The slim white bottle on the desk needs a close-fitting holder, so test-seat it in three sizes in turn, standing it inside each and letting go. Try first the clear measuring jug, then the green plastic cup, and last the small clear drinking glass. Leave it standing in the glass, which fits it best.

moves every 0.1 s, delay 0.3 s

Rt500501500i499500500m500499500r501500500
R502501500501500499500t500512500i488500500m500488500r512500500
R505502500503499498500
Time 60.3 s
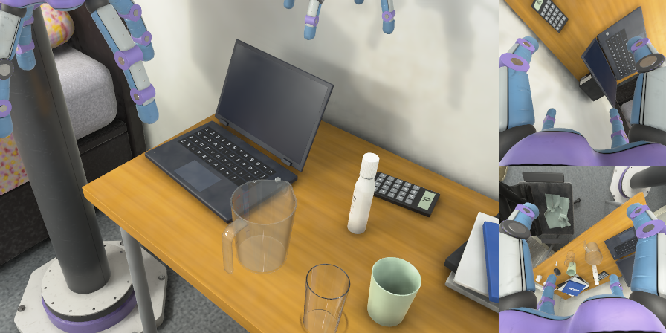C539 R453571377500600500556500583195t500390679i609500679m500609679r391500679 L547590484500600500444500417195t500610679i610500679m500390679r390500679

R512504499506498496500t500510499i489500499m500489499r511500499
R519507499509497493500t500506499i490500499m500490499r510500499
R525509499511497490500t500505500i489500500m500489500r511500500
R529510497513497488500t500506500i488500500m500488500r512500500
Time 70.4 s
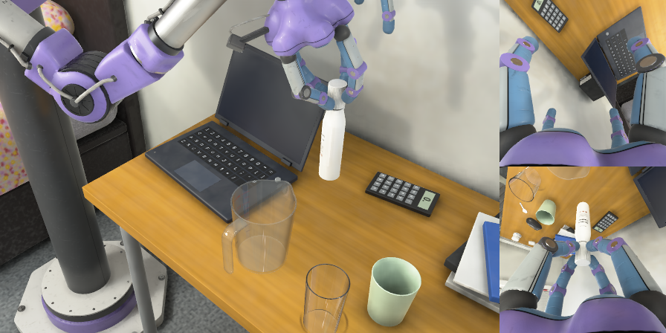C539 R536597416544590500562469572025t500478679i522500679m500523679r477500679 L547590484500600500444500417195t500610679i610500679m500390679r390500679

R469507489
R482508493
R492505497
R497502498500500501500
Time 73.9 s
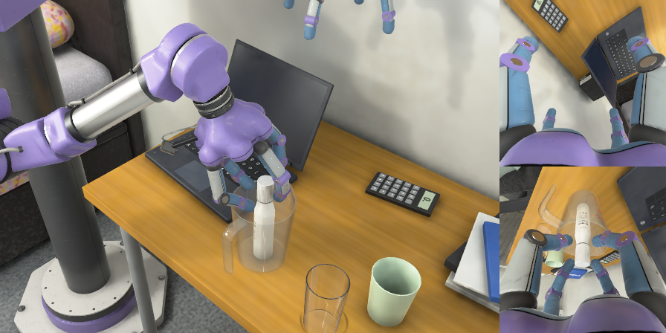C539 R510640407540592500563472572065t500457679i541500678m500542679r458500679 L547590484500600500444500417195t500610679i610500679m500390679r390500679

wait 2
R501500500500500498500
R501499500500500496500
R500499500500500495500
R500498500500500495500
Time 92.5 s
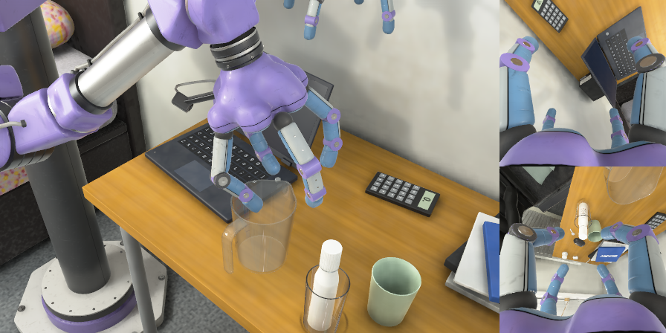C539 R519606373537592487584473547099t500441679i559500679m500559678r441500679 L547590484500600500444500417195t500610679i610500679m500390679r390500679

hold
hold
hold
hold
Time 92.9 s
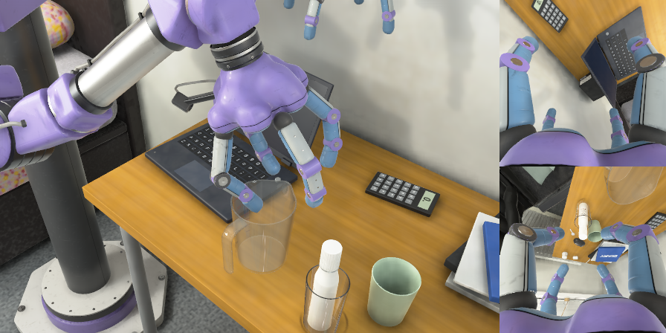C539 R519606373537592487584473547099t500441679i559500679m500559678r441500679 L547590484500600500444500417195t500610679i610500679m500390679r390500679

done
